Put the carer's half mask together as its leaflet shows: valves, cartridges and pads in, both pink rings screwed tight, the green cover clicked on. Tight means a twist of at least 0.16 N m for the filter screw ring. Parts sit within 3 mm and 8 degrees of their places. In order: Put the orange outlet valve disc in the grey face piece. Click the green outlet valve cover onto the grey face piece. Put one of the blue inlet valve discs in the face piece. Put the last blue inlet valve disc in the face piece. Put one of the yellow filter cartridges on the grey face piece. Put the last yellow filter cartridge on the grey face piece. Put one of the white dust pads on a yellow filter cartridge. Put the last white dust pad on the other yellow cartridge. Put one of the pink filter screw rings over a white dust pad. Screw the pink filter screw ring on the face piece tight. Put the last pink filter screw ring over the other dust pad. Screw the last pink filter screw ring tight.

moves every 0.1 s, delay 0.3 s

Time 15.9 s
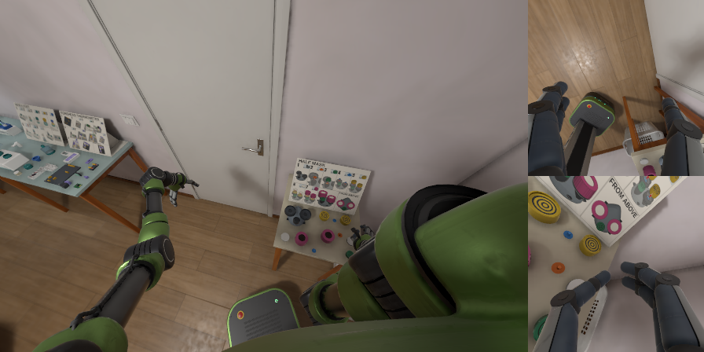C552 R623722333539555573567428518014t500484645i512515646m488515646e540658254 L394700376499600504564497577126t500575645i512426647m488426647e418636281

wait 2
R495505500498498504500
R488511502497495509500
R478520505494491517500
R471528508492488523500
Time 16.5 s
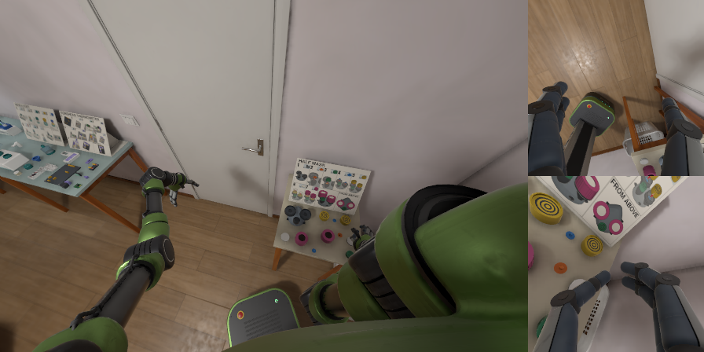C552 R623722333539556573568429518014t500484645i512515646m488515646e541658254 L394700376499600504564497577126t500575645i512426647m488426647e418636281

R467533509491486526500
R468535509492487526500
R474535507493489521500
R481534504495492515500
